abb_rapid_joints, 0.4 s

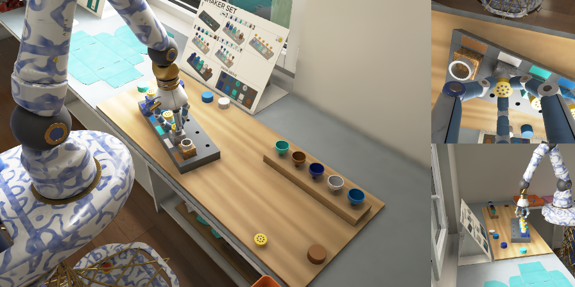R joints -9 21 -5 133 3 24 -68, 395 27 101, 3 0 -100, 34 94 1, 23, tips 0 -19 145, 16 10 145, -18 10 145. Torso joints 506. Base. Camera -40 -661 798, 47 55 -69, 75 -66 -2
MoveAbsJ [-9.0,20.8,-4.5,133.4,2.9,24.1,-68.0], vmax, fine, tool0;
g_MoveTo 23.1;
Set_thumb [0.0,-19.0,144.8];
Set_index [15.9,9.7,144.8];
Set_middle [-18.4,10.4,145.2];
Set_torso [505.5];
Set_base [0.0,0.0,0.0];

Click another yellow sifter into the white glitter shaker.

MoveAbsJ [-9.0,20.5,-4.5,133.4,2.9,24.3,-68.1], vmax, fine, tool0;
g_MoveTo 23.0;
Set_thumb [0.0,-20.3,145.1];
Set_index [17.1,9.7,145.1];
Set_middle [-19.5,10.4,145.4];
